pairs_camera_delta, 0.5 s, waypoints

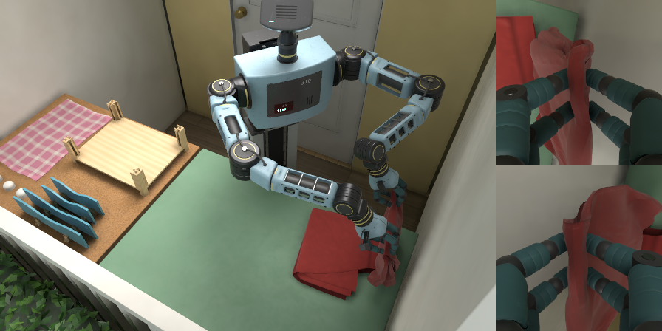R 404 233 1173, 64 65 41, -70 27 66, 4, tips 19 -12 129, 19 8 128, -19 10 128, -19 -11 129. L 459 107 1284, 51 68 52, 80 -16 -57, 3, tips 18 11 129, 19 -8 128, -19 -9 128, -19 11 129. Base. Camera 1282, -6 -67 -74

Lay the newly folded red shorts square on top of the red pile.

R: position x=-153 y=+51 z=+133 rotation rx=-0.3 ry=+0.4 rz=-1.0 grip=-4 thumb thumb_x=+0 thumb_y=+19 thumb_z=-9 index index_x=+0 index_y=-26 index_z=-15 middle middle_x=+0 middle_y=-27 middle_z=-16 ring ring_x=+0 ring_y=+30 ring_z=-18 | L: position x=-152 y=+50 z=+132 rotation rx=-0.1 ry=+0.4 rz=-0.9 grip=-3 thumb thumb_x=+1 thumb_y=-17 thumb_z=-9 index index_x=+0 index_y=+26 index_z=-17 middle middle_x=+0 middle_y=+28 middle_z=-18 ring ring_x=+0 ring_y=-30 ring_z=-18 | base forward=+0 left=+0 turn_left=+0.0
